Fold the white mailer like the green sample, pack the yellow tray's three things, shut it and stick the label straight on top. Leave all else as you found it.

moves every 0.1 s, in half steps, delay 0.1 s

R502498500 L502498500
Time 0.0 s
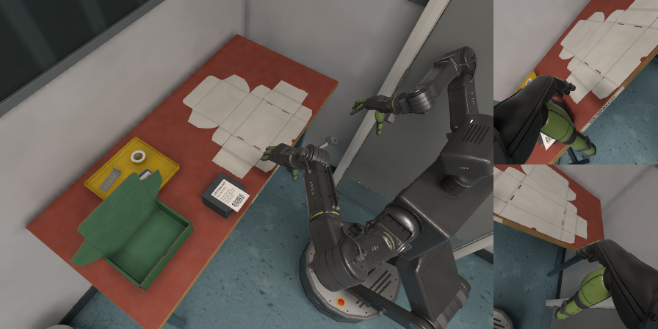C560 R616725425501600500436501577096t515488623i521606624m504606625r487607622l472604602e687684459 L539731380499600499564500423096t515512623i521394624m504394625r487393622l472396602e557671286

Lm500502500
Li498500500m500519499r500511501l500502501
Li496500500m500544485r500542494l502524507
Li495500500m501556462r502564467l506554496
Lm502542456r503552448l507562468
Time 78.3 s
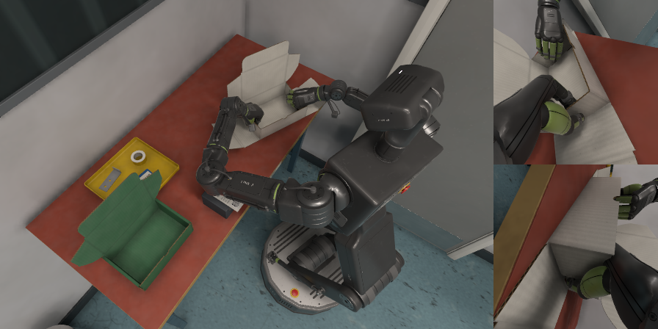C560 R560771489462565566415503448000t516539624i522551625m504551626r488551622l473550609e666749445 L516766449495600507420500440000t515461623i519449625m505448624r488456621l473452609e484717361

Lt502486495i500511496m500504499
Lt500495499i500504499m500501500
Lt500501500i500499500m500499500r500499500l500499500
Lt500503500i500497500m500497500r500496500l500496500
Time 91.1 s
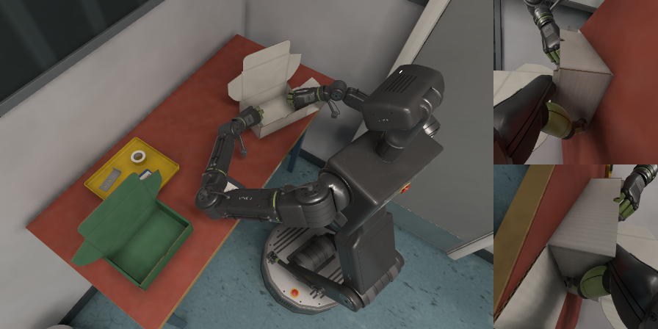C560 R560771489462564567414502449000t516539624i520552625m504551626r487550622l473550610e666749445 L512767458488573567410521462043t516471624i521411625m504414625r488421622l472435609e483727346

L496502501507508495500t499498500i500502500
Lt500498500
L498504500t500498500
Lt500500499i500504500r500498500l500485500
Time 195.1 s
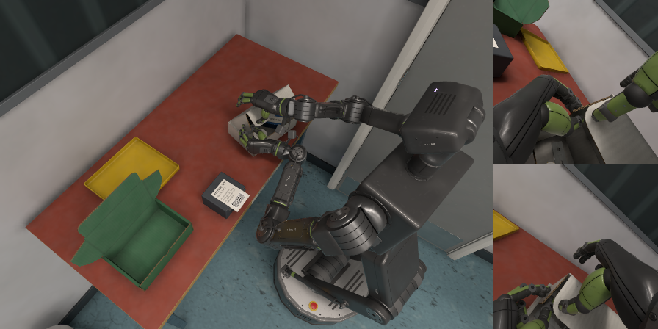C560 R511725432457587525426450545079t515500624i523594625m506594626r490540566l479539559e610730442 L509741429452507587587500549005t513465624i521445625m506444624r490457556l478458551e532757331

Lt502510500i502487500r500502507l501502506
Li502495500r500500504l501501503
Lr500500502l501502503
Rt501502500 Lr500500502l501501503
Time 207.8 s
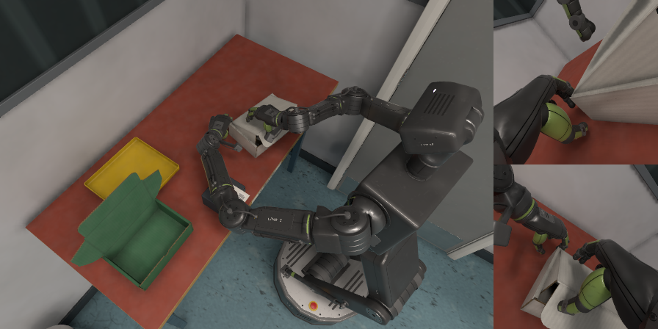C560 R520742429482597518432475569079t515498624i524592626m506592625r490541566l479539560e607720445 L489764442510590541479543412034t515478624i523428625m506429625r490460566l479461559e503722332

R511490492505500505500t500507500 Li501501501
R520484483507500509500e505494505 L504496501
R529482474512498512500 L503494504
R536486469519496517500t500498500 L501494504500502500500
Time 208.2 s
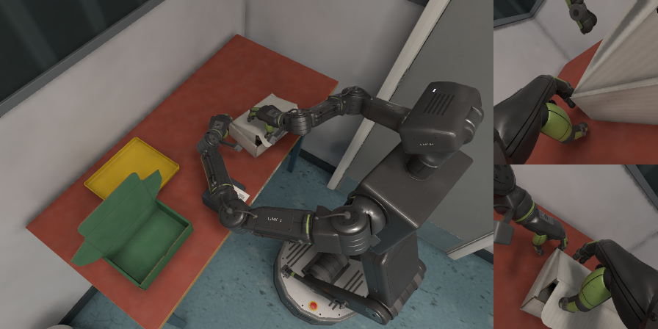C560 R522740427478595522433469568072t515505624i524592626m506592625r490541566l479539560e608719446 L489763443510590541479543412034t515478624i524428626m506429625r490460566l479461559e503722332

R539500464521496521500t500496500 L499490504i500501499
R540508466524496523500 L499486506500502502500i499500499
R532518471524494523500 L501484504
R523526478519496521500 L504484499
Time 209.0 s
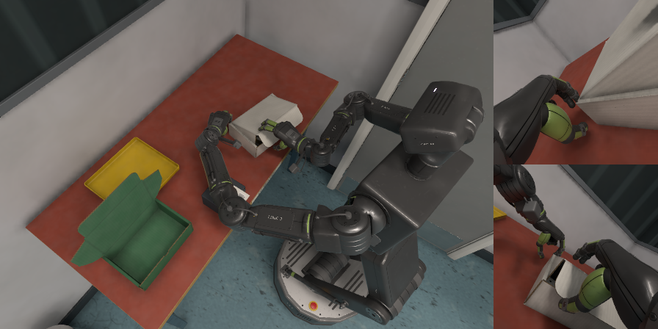C560 R530745419455579542442439553075t515502624i524592626m506592625r490541566l479539560e613727446 L489760443510591541478542412034t515478624i523429625m506429625r490460566l479461559e502720333

R490494514
R490494514
R490494514
R490496514
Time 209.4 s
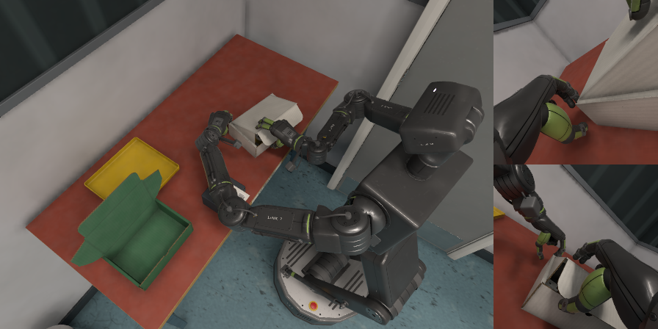C560 R527745421455579542442438553076t515501624i524592626m506592625r490541566l479539560e613726447 L489759443510591541478542412034t515478624i523429625m506429625r490460566l479461559e502720333

R492496513
R492496511
R490496512
R490498514
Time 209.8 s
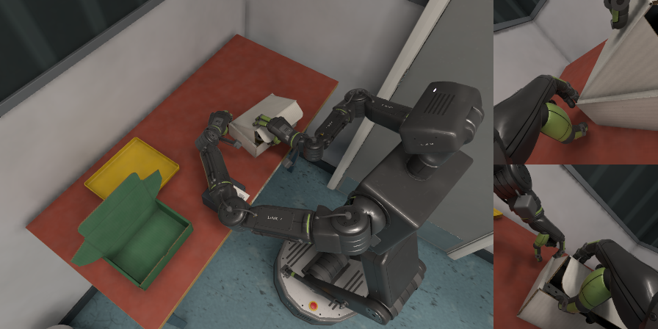C560 R525745424455579542442438553076t515501624i524592626m506592625r490541566l479539560e613725447 L489759443510591541478542412034t515478624i523429625m506429625r490460566l479461559e502720333

R490496514t499501500
R492496513
hold
hold
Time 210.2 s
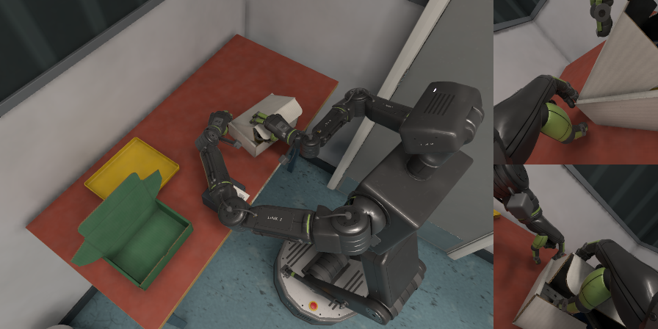C560 R522744427455579542442438553076t515501624i524592626m506592625r490541565l479539560e613724448 L489759443510591541478542412034t515478624i523428625m506429625r490460566l479461559e502720333

hold
R495490507493500493500r499499501e492484503
R490480512486502486500 Li501501500
R486476514484502484500t500502501
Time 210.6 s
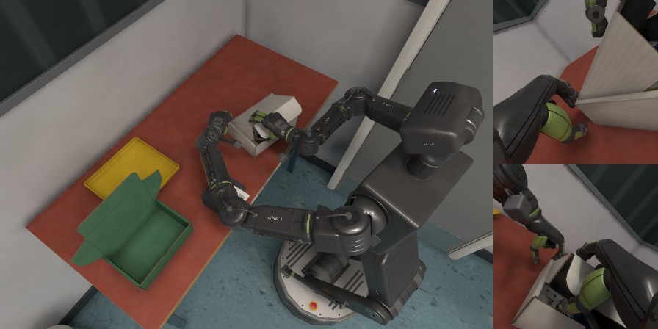C560 R521742428459583539440444556077t515500624i524592626m506592625r490540565l479539560e612722448 L489759443510591541478542412035t515478624i523428625m506429625r490460566l479461559e502720333

R486480514484500484500
R488480514484498484500
R488482514483500482500r500500502 Li501502500
R488482514483500482500t500504500
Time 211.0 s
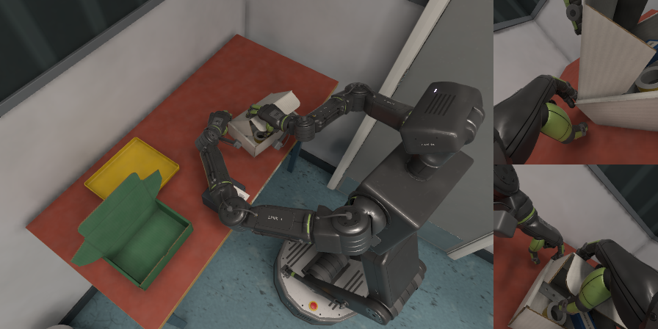C560 R519737431469590530434457562078t515499624i524592626m506592625r490540566l479539560e609717448 L489759443510591541478542412035t515478624i523428626m506429625r490460566l479461559e502720333

R490482512484498484500t500505500
R500474500t500505501i500499500m500497500r500501500e492476503
R512466486495500497500t500509501i500496500m500495500r500501498l500500498 Li501503500
R521454481497502496500m500495500r500500497l501500497
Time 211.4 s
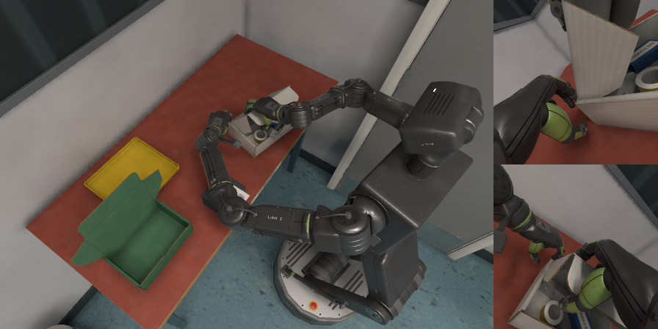C560 R518732431476594523431466564071t515504625i523591626m506590625r490540566l479539560e607712449 L489760443510591541478542412034t515478624i524429626m506429625r490460566l479461559e502720333

R521448481495502495500t500505500i500496500r500500497
R516448488491504491500t500500499i500501500m500501500r500500497l501501497
R508454497488504488500t500492499i500504500m500505500r500500502l500500502e484454498
R494462511481504483500t500491499r500500502l500500502e486434502 Li500500499
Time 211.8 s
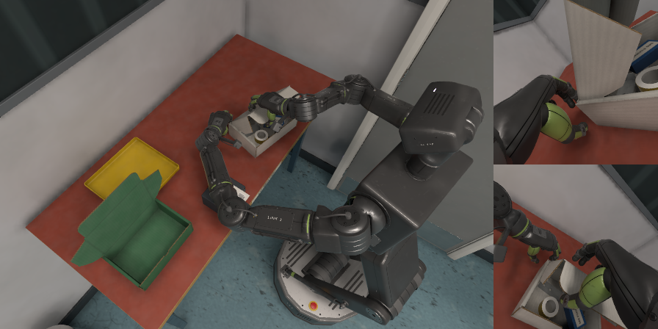C560 R521723428481596519431473567066t515508625i523589626m506588625r490540563l479540556e604708448 L489759443510591541478542412034t515478624i524430626m506429625r490460566l479461559e502720332

R483472523476506477500l500499502e486430498
R476486532476506477500t500498500r500500501l500500501e483438492 Li499499499
R475498534479504481500r500500501l500500501e484456490 Li499499500
R485502522486502490500t500501500e489480494
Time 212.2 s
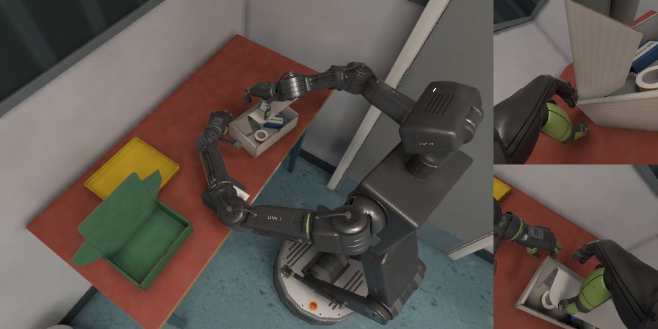C560 R517719433497600504431495573077t515500624i524592626m506592625r490540565l479539559e601694448 L489760443510591541478542412034t515478624i524430625m506429625r490460566l479461559e502720333

hold
hold
hold
hold
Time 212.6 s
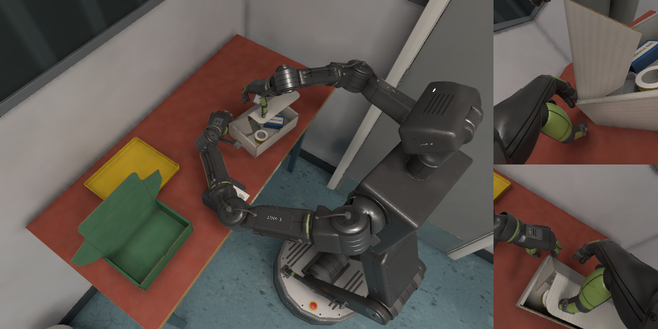C560 R516720434500600500432500573076t515501624i524592626m506592625r490540566l478539559e600692447 L489760443510591541478542412034t515478624i523429625m506429625r490460566l479461559e502721332

hold
R504510497497500496500
R505522495493500493500
R507526491493498495500
R509524491
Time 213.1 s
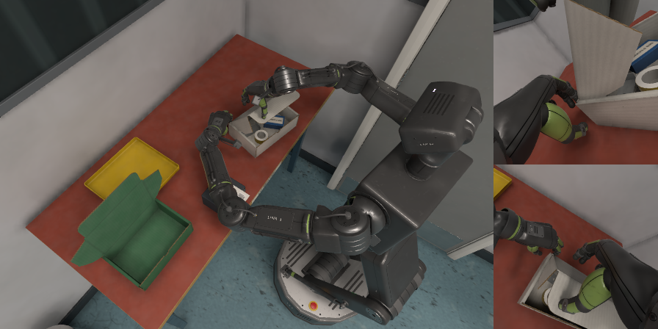C560 R516723434503600497432505573076t515501624i524592626m506592625r490540566l478539559e600694446 L489760443510591541478542412034t515478624i523429625m506429625r490460566l479461559e502720332

R513522492502500502500
R513522490505500503500
R513522490505500503500
R513522490505500505500
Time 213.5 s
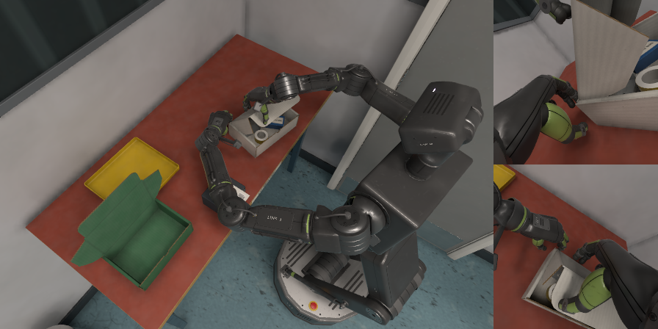C560 R518727432502600498431503573076t515501624i524592626m506592625r490540566l478539559e601696447 L489759443510591541478542412034t515478624i523429625m506429625r490460566l479461559e502720332

R513522492507500507500
R511522492507500507500
R509522493507500507500
R509522493509500507500
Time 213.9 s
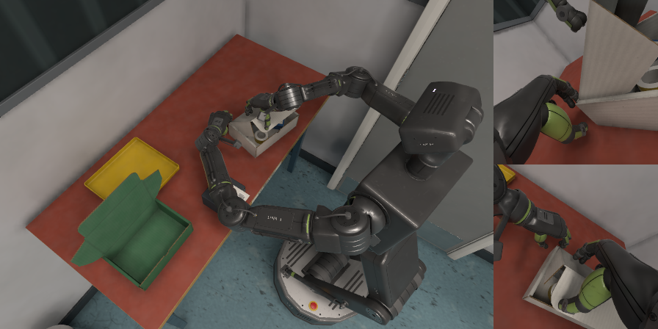C560 R519733430497600503431496572076t515501624i524592626m506592625r490540566l478539559e603701449 L489759443510591541478542412034t515478624i523429625m506429625r490460566l479461559e502721333

R509522495509500509500t500501501
R508520497509500509500
R506520499510500511500e507508503
R504516499510500511500t499502500
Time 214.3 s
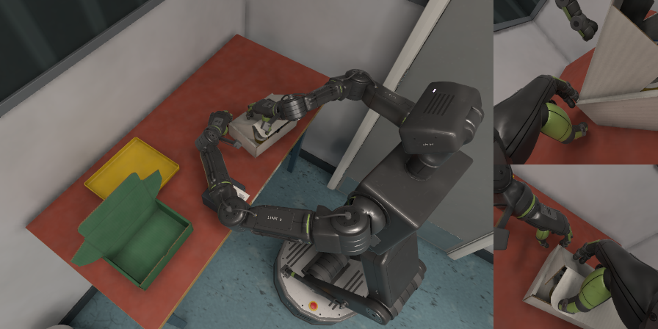C560 R520737429492599509432488572077t515500625i524592626m506592625r490540566l478539559e604704449 L489759443510591541478542412034t515478624i523429625m506429625r490460566l479461559e502721333

R502514502510500511500
R500514502511500508500t499503500
R499512504509500509500
R499510504507500509500
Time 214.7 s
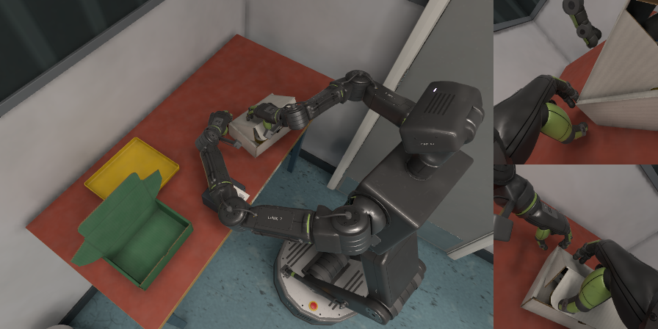C560 R520741429485598516433478571077t515500624i524592626m506592625r490540566l478539559e606705450 L489759443510591541478542412034t515478624i523429625m506429625r490460566l479461559e502720333

R501506504505500505500t500503500
hold
Rt500503500
hold
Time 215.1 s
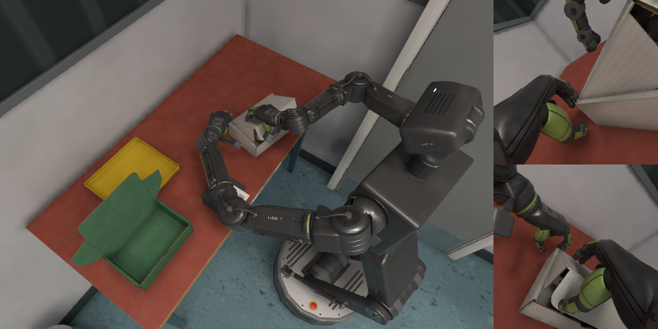C560 R519742430482596520434473570076t515501624i524592626m506592625r490540566l478539559e606707450 L489759443510591541478542412034t515478624i523429625m506429625r490460566l479461559e502720333

R502500502
R499506506498500498500
R495512511495502495500t500504500
R495516509493502493500
R495520509491500491500 Li501500501
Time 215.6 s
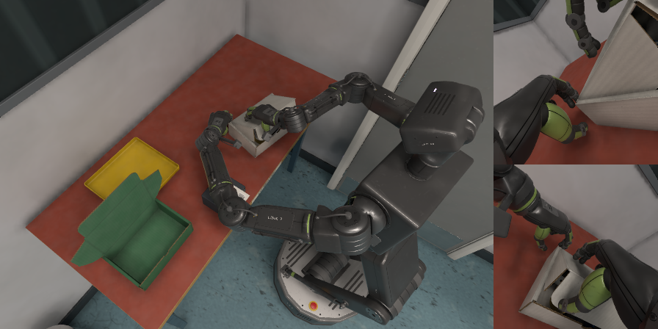C560 R518745431485598516433478571076t515501624i524592626m506592625r490540566l478539559e606707449 L489759443510591541478542412034t515478624i523429625m506429625r490460566l479461559e502720333

R497520507491500493500
R499518504493500495500t500504501
R500518502
R504520499
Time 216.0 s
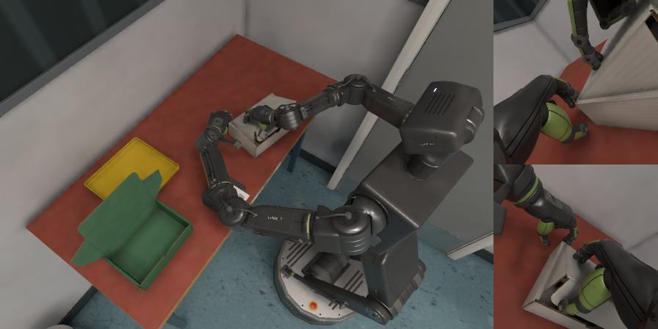C560 R518749432489599512433484572080t515499624i524593625m506594625r490540566l478539559e605709448 L489759443510591541478542412034t515478624i524428626m506429625r490460566l479461559e502720333

R506520499
R506518499498500498500t500507501m500498501 Li500501499
R504514499
hold
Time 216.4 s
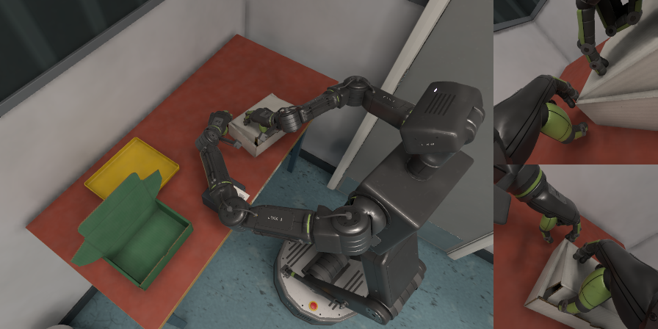C560 R518751431489599512432484572079t515499624i523593626m506593625r490540566l478539559e606711448 L489759443510591541478542412034t515478624i524428625m506429625r490460566l479461559e502720333

Rt500508501
Li500501500
R502504502495500497500t500509501
R504506499488500490500m500498501
R506508497484500484500t500509500
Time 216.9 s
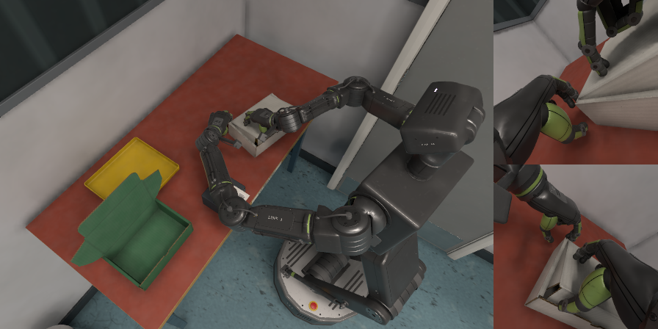C560 R518751431490599511432485572078t515500625i523593626m506593625r490540566l478539559e606711448 L489759443510591541478542412034t515478624i524428625m506429625r490460566l479461559e502720333

R506508497481500481500t500509500m501497501e492488497
R506508497479500483500e489490495
R506510497482500484500m500494502
R505512495484500484500
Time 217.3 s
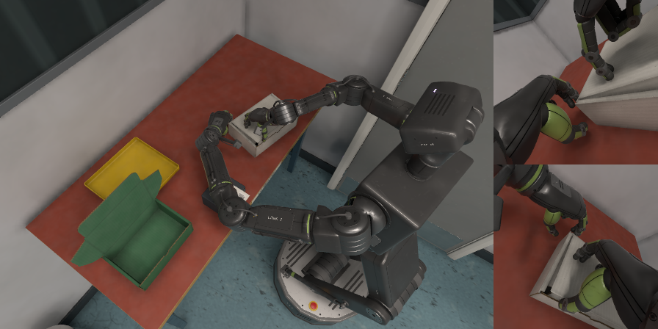C560 R519752431501600499432502573076t515503624i523592626m507596625r490540566l478539559e604709448 L489759443510591541478542412034t515478624i524429625m506429625r490460566l479461559e502721333

R506510497484500486500t500502500m500493501
R504506497486500488500t500495500m500495500
R505508495t500494500
Rt500494500
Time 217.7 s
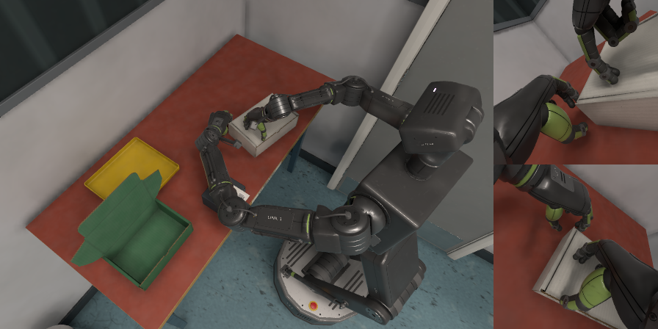C560 R519753431509599491433513573072t515506625i523592626m507593626r490540566l478539559e603708446 L489759443510591541477542412034t515478624i524429625m506429625r490460566l479461559e502720333

R507510495495498497500m500495500
hold
hold
R512480500t500503500i500496500m500492500 L488474498
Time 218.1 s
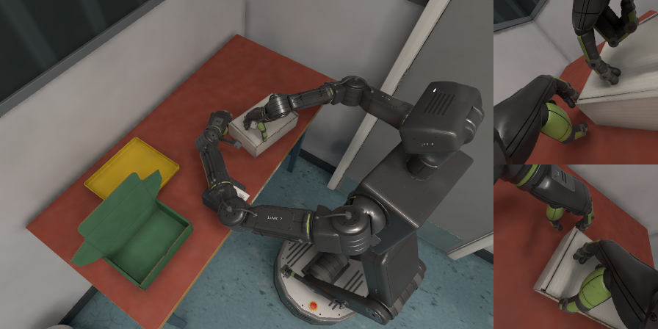C560 R519753430510599490432514572075t515501625i523593625m507590625r490540566l478539559e602708446 L489759443510591541478542412034t515478624i524429625m506429625r490460566l479461559e502720333

R520454509498496498500m500494500 L473450496
R529440530498484500500t500503500i500495500m500495500 L469430484500498500500e485462492
R539448547500470502500t500503500i500496500m500495500 L479424469502496500500e479460467
R545460558503464504500t500503500i500496500m500495500 L499420454506486501500
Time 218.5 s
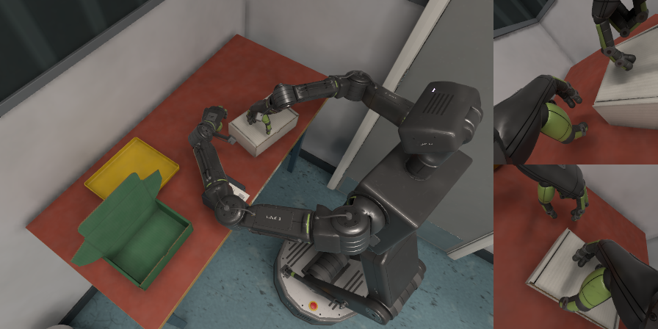C560 R523745435511599490427515566067t515504625i523588625m506583625r490540566l478539559e606705450 L483749441510591541479542412034t515478624i524429625m506429625r490460566l479461559e500716332

R545470558503464504500t500503500i500495500m500495500 L521424446508476501500
R542474555500464502500t500504500i500495500m500495500 L532430445510472501500
R538476551500466502500i500495500m500495500 L533436451510472499500
R540482553502470502500t500504500i500495500m500495500e556490524 L536442454510474499500
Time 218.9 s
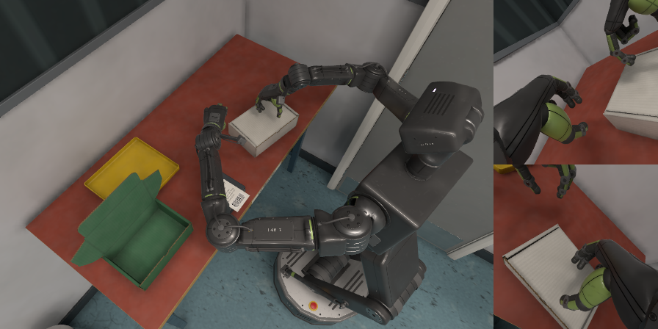C560 R533738448511599495410512542055t515509625i523581625m506576625r490540566l478539559e622703460 L487732429500587549496549413034t515478624i524429625m506429625r490460566l479461559e495703309

R543486556502472502500t500504500i500495500m500495500 L536446458510474499500
R547488560500472502500t500504500i500495500m500495500 L536446458510474499500
R558496566500472502500t500504500i500495500m500495500 L536442452510472499500
R567502575500472502500t500505500i500495500m500495500 L533440451510470499500
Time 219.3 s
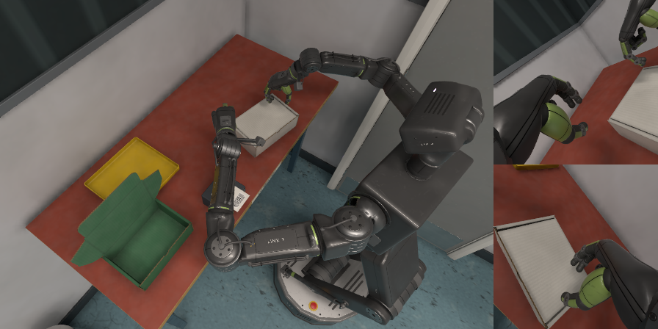C560 R541736460510599497404511525046t515512625i523576626m506571625r490540566l478539559e631702463 L493722421491584554511555417034t515478624i524429625m506429625r490460566l479461559e495700300

R574506578500474500500t500505500i500495500m500495500 L524458468508480499500
R569504575500476500500t500505500i500495500m500495500 L511482490
R543502546500484500500t500505500i500495500m500495500
R514502516t500506500i500495500m500495500
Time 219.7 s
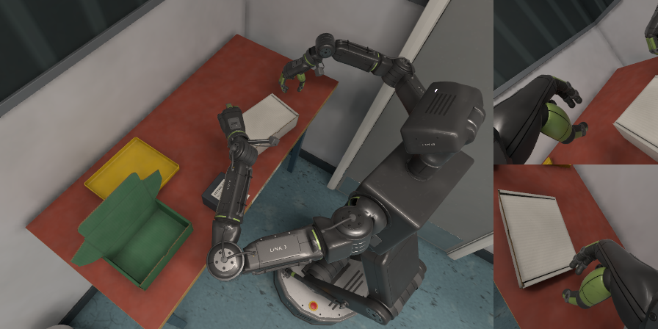C560 R555737476510599499401510507034t515518625i523570626m506565625r490540566l478539559e646704466 L497715415485581557521559422034t515478624i524429625m506429625r490460566l479461559e497701294

Rt500506500i500495500m500495500
Rt500506500i500495500m500495500
R501496496t500506500i500494500m500495500
Rt500506500i500494500m500495500
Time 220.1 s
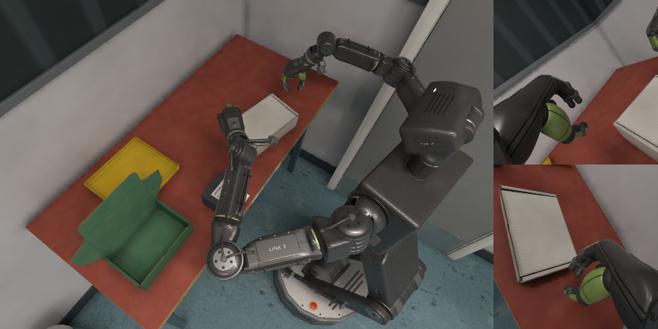C560 R556737476510599499401510506020t515526625i523563626m506558625r490540566l478539559e647704466 L496715415485581556520558421034t515478624i524429625m506429625r490460566l479461559e497701294

Rt500506500i500494500m500495500
R502498498t500506500i500494500m500495500
Rt500506500i500494500m500496500
Rt500506500i500494500
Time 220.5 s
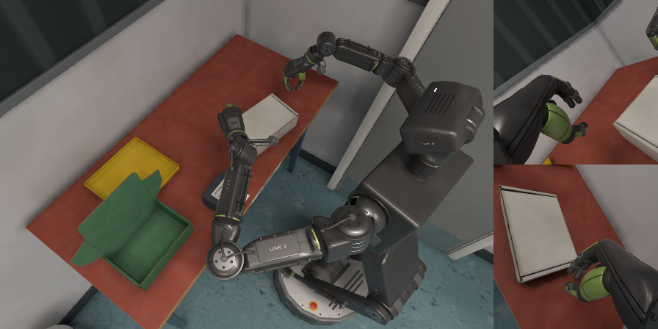C560 R556737476510599499401510506008t515532625i523557626m506552626r490540566l478539559e647704466 L496715415485581556520558421034t515478624i524429625m506429625r490460566l479461559e497701294

Rt500506500i500495500
Rt500506500
Rt500506499 B498499504
Rt500505499i500497499m500498499 B494498517
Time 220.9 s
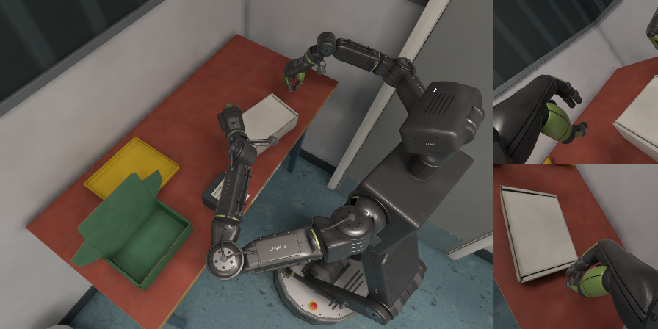C560 R555737476511599499401511505000t515540625i524551626m506551626r490540566l478539559e647704466 L496715415485581556521558421034t515478624i524429625m506429625r490460566l479461559e497701293

Rt501511496i499494497m499495497r500500498l501500498 B488495535
Rt502519492i497490496m499491495r500500497l501500497 B482492551
Rt501514494i498493497m499493496r500500497 B477490561
Rt500504498i499498499m500498499r500500497l501500497 B476490564
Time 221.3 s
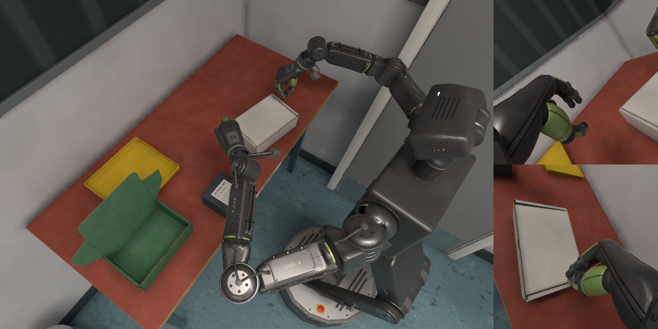C560 R546737465511599500401511494000t515543624i523550625m506549624r490540564l479539557e640704466 L494715398479581554530558424034t515478624i524429625m506429625r490460566l479461559e506701281

Rt500501500i500498499m500499500r500500497 B477490562
Ri500499499m500499500l500500498 B481491554
Rt500502499m500499500r500501498l500501499 B486493541
B492497524
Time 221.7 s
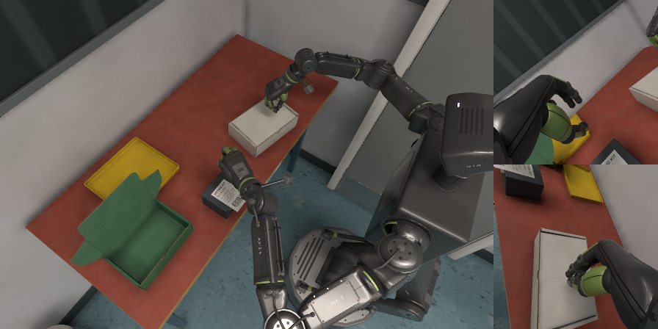C560 R536737446510599503403510477000t515541624i524550625m506550625r490540561l479539555e627704463 L497715371470581550542559431034t515478624i524429625m506429625r490460566l479461559e529701257

Rl500501500
Rt500503499i499498500r500501500
hold
hold
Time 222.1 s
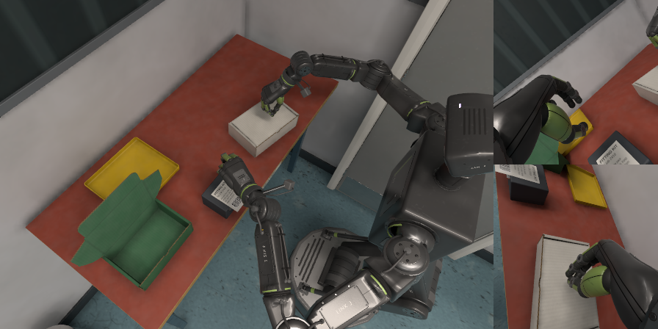C560 R534738444510599503404511474000t515541624i524550625m506549625r490541560l479540554e624704462 L496716368469581549544558432034t515478624i524429625m506429625r490460566l479461559e535701253

hold
hold
hold
hold
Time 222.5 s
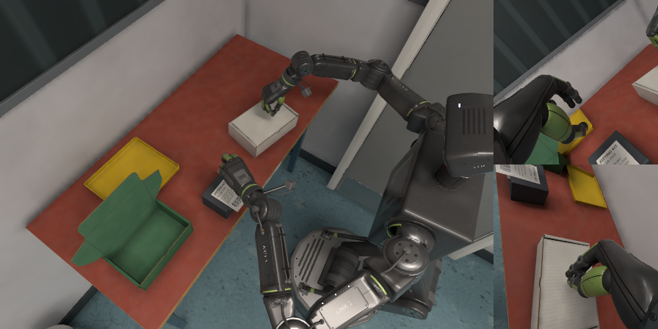C560 R534737444510599503404510474000t515541624i524550625m506549625r490541560l479540554e624704463 L497715368468581549544558432034t515478624i524429625m506429625r490460566l479461559e535701253

hold
hold
R519500536500494500500 L512540484504486501500
R535504574500488500500 L522582471508470503500
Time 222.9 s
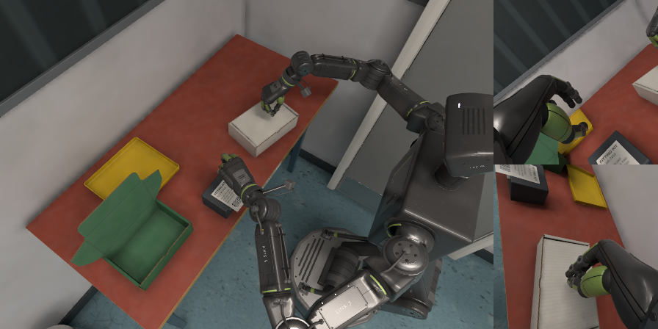C560 R535738447510599503404511473000t515541624i524550625m506549625r490541560l479540554e625704463 L497718367466581549546559434034t515478624i524429625m506429625r490460566l479461559e536703252

R543506591500484500500 L535594465511464505500
R543508589500484500500 L545582465511464506500
R541508587500484500500 L561572459511464505500
R539506587500484500500 L570564453511466505500e535560491
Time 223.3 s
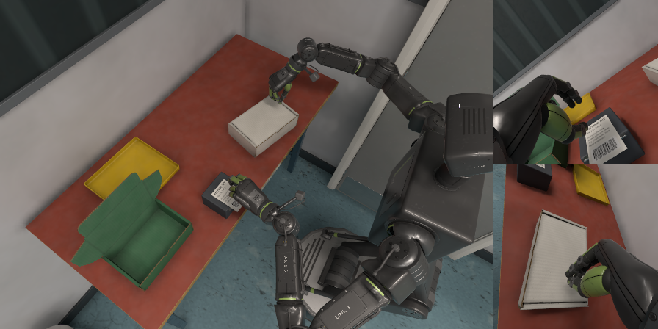C560 R543739464510599504408511463000t515541624i524550625m506549625r490541560l479540554e631704465 L504735360453576545558565451034t515478624i524429625m506429625r490460566l479461559e541716249

R539506587500484500500 L564562456511468505500e534558497
R536506580500486502500 L551564464509472505500e533560507
R523502547502490502500 L520566487507482503500e522550515
R510500515502496500500 L491562505502492500500
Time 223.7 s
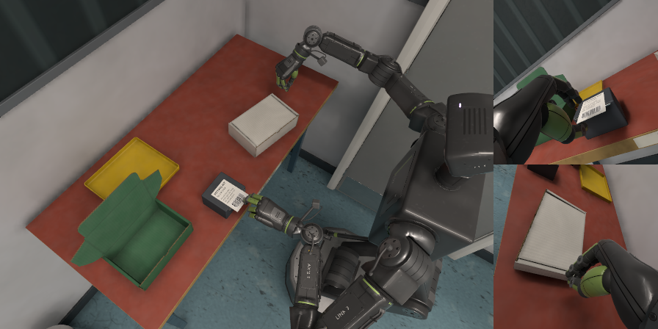C560 R551741482509600504412510453000t515541624i524550625m506549625r490541560l479540554e634704466 L515750352441570540565570471034t515478624i524429625m506429625r490460566l479461559e550731248

L485538508
hold
hold
R502496498
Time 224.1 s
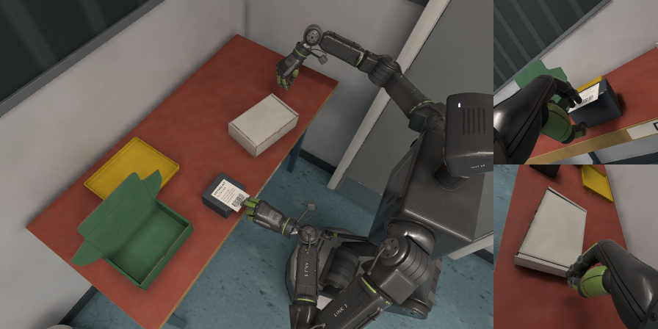C560 R551741482509599505412510453000t515541624i524550625m506549625r490541560l479540554e634704466 L513755353441571539565570471034t515478624i524429625m506429625r490460566l479461559e550733250

hold
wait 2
R500498498 L500498498
L499498496
hold
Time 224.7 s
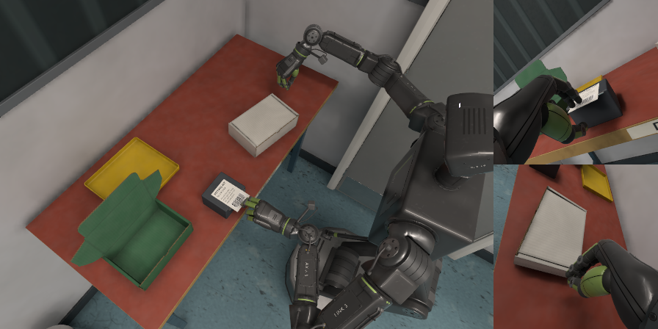C560 R551741482509599505412510453000t515541624i524550625m506549625r490541560l479540554e633704466 L513755353441571539565570471034t515478624i524429625m506429625r490460566l479461559e550733250

L500500498
hold
L502498500
L495496505t500496500i500505500m500505500
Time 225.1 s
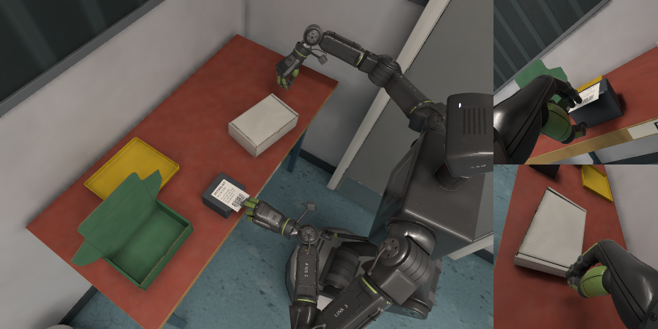C560 R551741482509599505412510453000t515541624i524550625m506549625r490541560l479540554e633704466 L513755353441571539565570471034t515478624i524429625m506429625r490460566l479461559e550733250

L480496513
L467498521i500505500m500505500
R500498498 L463498522t500497501i500505500m500505500
L472496516t500497500i500505500m500505500
